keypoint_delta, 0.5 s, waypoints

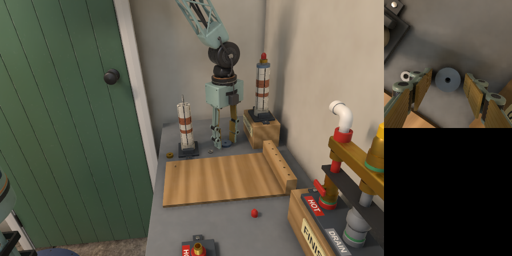R 91 509 854, 0 100 0, 84 0 54, 64. Base. Camera 534, -4 46 89, 100 9 0

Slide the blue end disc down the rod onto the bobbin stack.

R500499500518500512481499488 B500500500
